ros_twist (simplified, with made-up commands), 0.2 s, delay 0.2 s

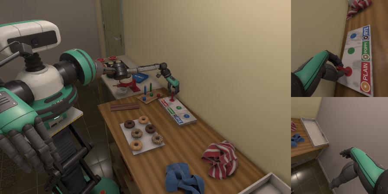R 447 -262 538, 0 0 -100, 100 0 0, 96, tips 15 -12 123, 21 106 124, 4 106 125, -13 107 122, -28 104 102. L 337 755 91, -1 3 -100, -100 -3 1, 8, tips 16 -36 124, 23 -58 125, 6 -58 125, -10 -42 56, -22 -42 51. Base. Camera 785 -367 841, -44 71 -55, 85 53 0

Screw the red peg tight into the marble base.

right_twist: {linear: {x: 0.000, y: 0.000, z: 0.000}, angular: {x: 0.00, y: 0.00, z: 0.00}}
right_gripper: {position: 0.096}
right_thumb: {thumb_x: 0.000, thumb_y: 0.000, thumb_z: 0.000}
right_index: {index_x: 0.000, index_y: 0.000, index_z: 0.000}
right_middle: {middle_x: 0.000, middle_y: 0.000, middle_z: 0.000}
right_ring: {ring_x: 0.000, ring_y: 0.000, ring_z: 0.000}
right_little: {little_x: 0.000, little_y: 0.000, little_z: 0.000}
left_twist: {linear: {x: 0.001, y: 0.001, z: 0.003}, angular: {x: 0.01, y: -0.01, z: 1.02}}
left_gripper: {position: 0.014}
left_thumb: {thumb_x: 0.000, thumb_y: 0.015, thumb_z: 0.003}
left_index: {index_x: 0.001, index_y: -0.014, index_z: 0.001}
left_middle: {middle_x: 0.000, middle_y: -0.014, middle_z: 0.001}
left_ring: {ring_x: 0.000, ring_y: 0.000, ring_z: 0.000}
left_little: {little_x: 0.000, little_y: 0.000, little_z: 0.000}
cmd_vel: {linear: {x: 0.000, y: 0.000}, angular: {z: 0.00}}
